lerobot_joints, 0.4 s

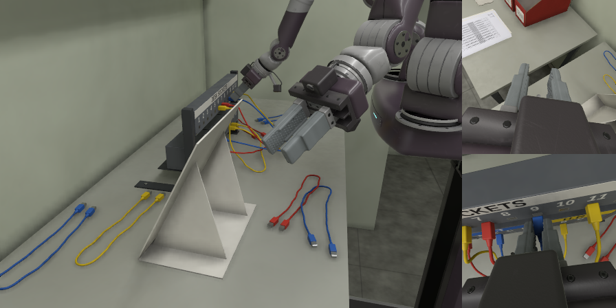R joints 11 36 20 101 -22 -20 13, 585 -263 204, 68 0 -74, 0 -100 0, 14. L joints 55 -4 27 130 -9 -31 4, 318 526 364, 55 64 -53, 76 -65 -1, 29. Torso joints 794. Base. Camera 263 987 563, 24 -88 -41, -97 -26 -1
{"right_j1.pos": 11.2, "right_j2.pos": 36.0, "right_j3.pos": 20.4, "right_j4.pos": 100.6, "right_j5.pos": -22.0, "right_j6.pos": -20.3, "right_j7.pos": 12.6, "right_grip.pos": 14, "left_j1.pos": 54.9, "left_j2.pos": -4.3, "left_j3.pos": 27.1, "left_j4.pos": 130.1, "left_j5.pos": -9.0, "left_j6.pos": -31.0, "left_j7.pos": 4.3, "left_grip.pos": 31, "t1.pos": 793.8, "forward.pos": 0.0, "left.pos": 0.0, "turn_left.pos": 0.0}

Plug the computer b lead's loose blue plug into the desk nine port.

{"right_j1.pos": 10.7, "right_j2.pos": 37.8, "right_j3.pos": 19.2, "right_j4.pos": 98.1, "right_j5.pos": -23.0, "right_j6.pos": -18.8, "right_j7.pos": 14.0, "right_grip.pos": 0, "left_j1.pos": 54.6, "left_j2.pos": -4.2, "left_j3.pos": 27.1, "left_j4.pos": 129.9, "left_j5.pos": -8.5, "left_j6.pos": -30.9, "left_j7.pos": 4.0, "left_grip.pos": 31, "t1.pos": 793.6, "forward.pos": 0.1, "left.pos": 0.0, "turn_left.pos": 0.0}
